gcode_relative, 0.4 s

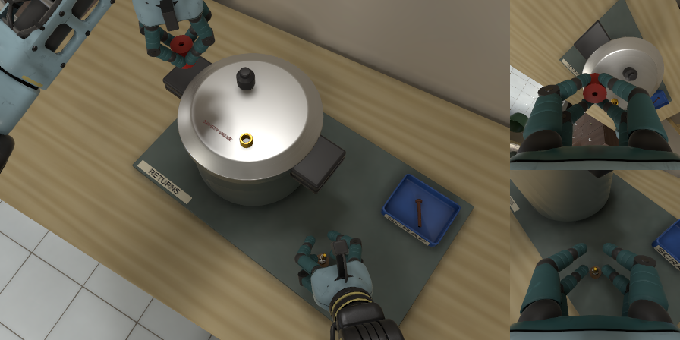R 535 -37 73, 54 51 -67, 69 -72 0, 20, tips 19 -18 131, 19 18 131, -19 18 131, -19 -18 131. L 635 262 290, 0 0 -100, 68 -73 0, 8, tips 19 12 130, 19 -13 130, -19 -6 131, -19 8 130. Base. Camera 344 -61 807, 32 24 -92, 52 -86 -5

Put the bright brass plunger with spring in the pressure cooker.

T1 G91 G1 X0.5 Y-0.2 Z0.1 A0.0 B0.0 C0.0 S6.8
T1 M100 (thumb) 0.0 5.3 0.0
T1 M100 (index) 0.0 -4.9 0.0
T1 M100 (middle) 0.0 -6.2 0.0
T1 M100 (ring) 0.0 4.9 0.0
T2 G91 G1 X0.0 Y0.0 Z0.0 A0.0 B0.0 C0.0 S0.0
